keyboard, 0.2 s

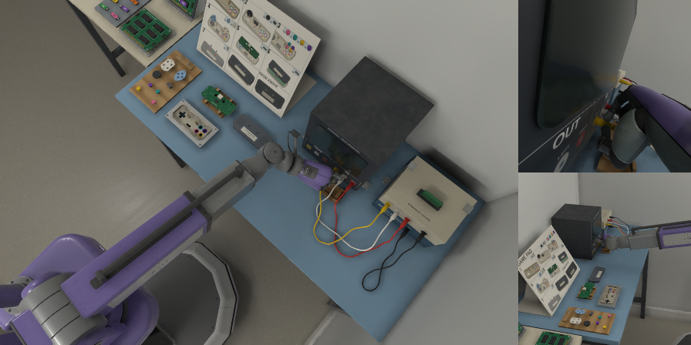R 212 1022 318, 58 80 14, 71 -42 -56, 0, tips 15 38 104, 19 56 103, 7 33 70, -8 29 64, -17 31 57. Base. Camera 1056, -2 95 30, 100 2 0

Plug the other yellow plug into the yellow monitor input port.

> a3 s3
